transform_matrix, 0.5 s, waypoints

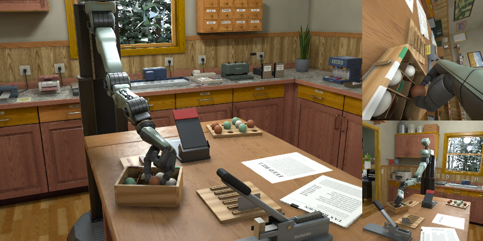R 915 19 83, 47 -40 -79, 67 74 2, 18, tips 20 30 149, 20 80 150, 8 54 77, -14 51 68. Base. Camera 1932 -252 574, -91 32 -27, 34 94 -2
matrix: -0.578 0.669 0.467 0.915 0.535 0.743 -0.402 0.019 -0.616 0.017 -0.787 0.083; gripper: 0.018; thumb: 0.020 0.030 0.149; index: 0.020 0.080 0.150; middle: 0.008 0.054 0.077; ring: -0.014 0.051 0.068
base: 0.000 0.000 0.000

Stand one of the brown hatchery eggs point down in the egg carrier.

matrix: -0.574 0.675 0.464 0.914 0.539 0.738 -0.407 0.019 -0.617 0.016 -0.787 0.067; gripper: 0.019; thumb: 0.020 0.029 0.148; index: 0.020 0.081 0.150; middle: 0.008 0.053 0.077
